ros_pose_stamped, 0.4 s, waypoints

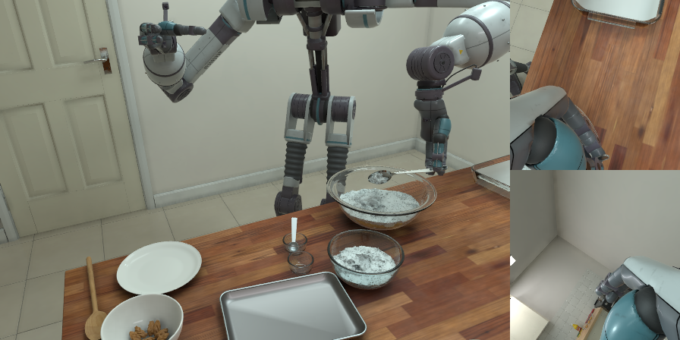R 631 -165 513, 27 96 7, 96 -27 10, 119, tips 21 -14 152, 30 130 154, 6 130 155. L 546 476 185, 74 13 -66, 66 -1 75, 0, tips 19 -48 152, 28 -63 154, 6 -66 153. Camera 1559 468 642, -81 -39 -43, -41 91 -6
right_pose: {position: {x: 0.6311, y: -0.1649, z: 0.5125}, orientation: {x: -0.520, y: -0.439, z: -0.605, w: 0.413}}
right_gripper: {position: 0.1190}
right_thumb: {thumb_x: 0.0214, thumb_y: -0.0136, thumb_z: 0.1519}
right_index: {index_x: 0.0299, index_y: 0.1296, index_z: 0.1536}
right_middle: {middle_x: 0.0058, middle_y: 0.1302, middle_z: 0.1545}
left_pose: {position: {x: 0.5458, y: 0.4756, z: 0.1851}, orientation: {x: 0.627, y: 0.660, z: 0.332, w: 0.249}}
left_gripper: {position: 0.0000}
left_thumb: {thumb_x: 0.0189, thumb_y: -0.0482, thumb_z: 0.1521}
left_index: {index_x: 0.0284, index_y: -0.0631, index_z: 0.1539}
left_middle: {middle_x: 0.0060, middle_y: -0.0658, middle_z: 0.1533}

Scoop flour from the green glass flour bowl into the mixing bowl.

right_pose: {position: {x: 0.6317, y: -0.1650, z: 0.5121}, orientation: {x: -0.521, y: -0.439, z: -0.605, w: 0.413}}
right_thumb: {thumb_x: 0.0212, thumb_y: -0.0135, thumb_z: 0.1519}
right_middle: {middle_x: 0.0057, middle_y: 0.1302, middle_z: 0.1545}
left_pose: {position: {x: 0.5447, y: 0.4699, z: 0.1958}, orientation: {x: 0.663, y: 0.682, z: 0.293, w: 0.102}}
left_thumb: {thumb_x: 0.0299, thumb_y: -0.0752, thumb_z: 0.1411}
left_index: {index_x: 0.0287, index_y: -0.0460, index_z: 0.1460}
left_middle: {middle_x: 0.0070, middle_y: -0.0549, middle_z: 0.1463}
